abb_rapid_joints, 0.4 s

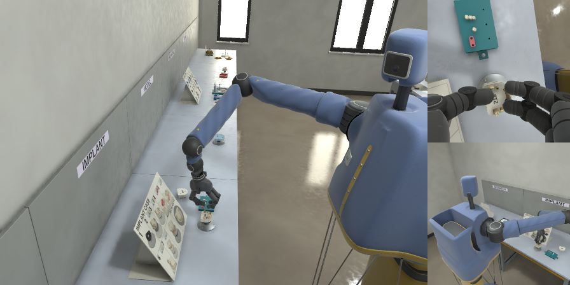R joints 95 39 -122 100 -74 6 -17, 682 -314 106, -22 -13 -97, -95 25 18, 14, tips 0 -19 158, 15 18 160, -15 17 160. Torso joints 834. Base. Camera 607 1045 1139, 3 -89 -45, -100 -6 4
MoveAbsJ [95.5,38.9,-122.0,99.9,-74.0,6.4,-17.2], vmax, fine, tool0;
g_MoveTo 13.8;
Set_thumb [0.0,-18.8,158.4];
Set_index [15.2,17.5,160.3];
Set_middle [-15.2,17.5,159.8];
Set_torso [834.0];
Set_base [0.0,0.0,0.0];

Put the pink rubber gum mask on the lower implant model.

MoveAbsJ [94.1,42.4,-119.3,100.0,-74.5,4.2,12.5], vmax, fine, tool0;
Set_thumb [0.0,-18.9,158.5];
Set_index [15.2,17.7,160.3];
Set_middle [-15.2,17.3,159.6];
Set_torso [832.9];
